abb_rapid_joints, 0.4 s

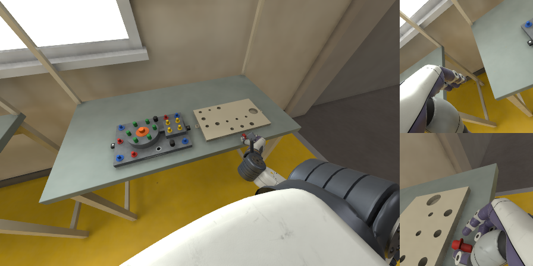R joints -35 31 1 138 -39 -80 147, 367 -426 29, 85 -18 -50, -21 -98 0, 13, tips 16 27 124, 15 67 125, 6 43 74, -10 40 66, -21 39 60. L joints -7 83 53 127 91 -100 32, 373 399 325, 0 0 -100, -100 0 0, 96, tips 15 12 123, 21 -106 124, 4 -106 125, -13 -107 122, -28 -104 102. Torso joints 687. Base. Head -28 50. Camera 118 -36 541, 56 -30 -77, -47 -88 0
T_ROB_R: MoveAbsJ [-35.4,30.8,0.9,138.3,-38.9,-79.8,147.3], vmax, fine, tool0;
T_ROB_R: g_MoveTo 13.2;
T_ROB_R: Set_thumb [15.6,26.6,124.3];
T_ROB_R: Set_index [15.3,66.6,125.5];
T_ROB_R: Set_middle [5.9,43.0,74.0];
T_ROB_R: Set_ring [-10.0,40.0,66.1];
T_ROB_R: Set_little [-21.0,38.8,59.7];
T_ROB_L: MoveAbsJ [-7.3,83.2,52.9,127.0,91.2,-99.6,32.0], vmax, fine, tool0;
T_ROB_L: g_MoveTo 96.0;
T_ROB_L: Set_thumb [15.0,12.0,123.1];
T_ROB_L: Set_index [21.1,-105.6,124.2];
T_ROB_L: Set_middle [4.0,-106.2,125.3];
T_ROB_L: Set_ring [-12.6,-106.9,121.5];
T_ROB_L: Set_little [-28.2,-104.4,102.2];
Set_torso [686.5];
Set_base [0.0,0.0,0.0];
Set_head [-28.2,50.2];

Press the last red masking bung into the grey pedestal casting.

T_ROB_R: MoveAbsJ [-35.6,29.6,-0.1,135.2,-40.9,-77.3,149.4], vmax, fine, tool0;
T_ROB_R: g_MoveTo 12.8;
T_ROB_R: Set_thumb [15.3,26.6,124.6];
T_ROB_R: Set_index [15.0,66.3,125.4];
T_ROB_R: Set_middle [5.8,43.2,73.7];
T_ROB_R: Set_ring [-10.1,40.2,65.7];
T_ROB_R: Set_little [-20.7,38.7,59.7];
Set_base [0.1,0.2,0.0];
Set_head [-28.2,50.1];
